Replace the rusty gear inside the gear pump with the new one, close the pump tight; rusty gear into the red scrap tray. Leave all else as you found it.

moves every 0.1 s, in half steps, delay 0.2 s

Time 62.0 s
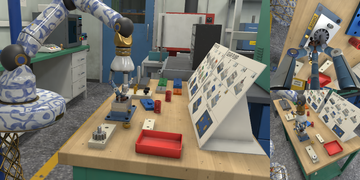C514 R490567496500600499599500484007t500488647i510506646m490506647e427479542

R500462500t500510495i489494494m512492493
R500480500i488494493m513492492
Ri488493493
hold
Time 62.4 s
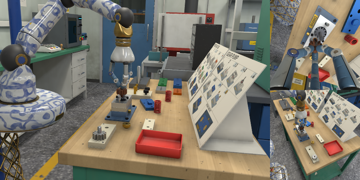C514 R489558496500600499599500484007t500489646i510506646m490506647e424476541

hold
R509482478497500493500
R521466452493500486500
R532470423488500479500
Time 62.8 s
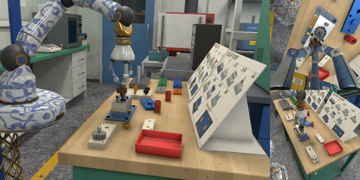C514 R490558496500600499599500484007t500489646i510506646m490506647e424476541

R540484407485500476500
R544496399485500474500
R544502397485500474500
R545508395484500472500
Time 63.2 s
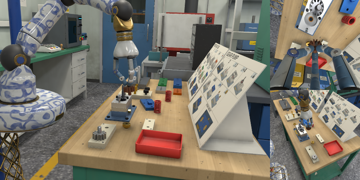C514 R497553480515598491597484484007t500489646i510506646m490506647e426475536

R544512397484500472500
R544516397484500474500
R544522397484500474500
R544528399484500472500
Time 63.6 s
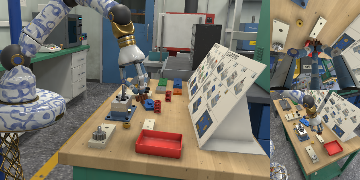C514 R507554458533593482593465487007t500489646i510506646m490506647e432476528

R541536403484500472500e532518440
R539548410484500472500e540532450
R532560423485500474500e547546464
R518566451488500481500e546552486
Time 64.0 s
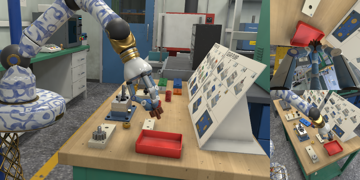C514 R517561437549583473585448491007t500489646i510506646m490506647e440480516

R505562479493500488500e542552506
R499556496e537552517
R500552500t500507496i491495495m509493494e533550518
R500534500t500502499i497498499m503498499e520534511
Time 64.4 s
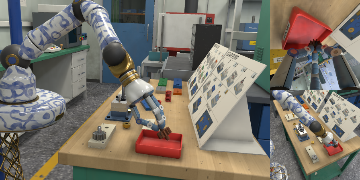C514 R521573428558575468578438495007t500489646i510506646m490506647e449490512

Rt500499500i501500500m500501500
R498502500t500499500i501501500m499501500
Rt500498500i502501500m499501500
Rt500498500m498501500
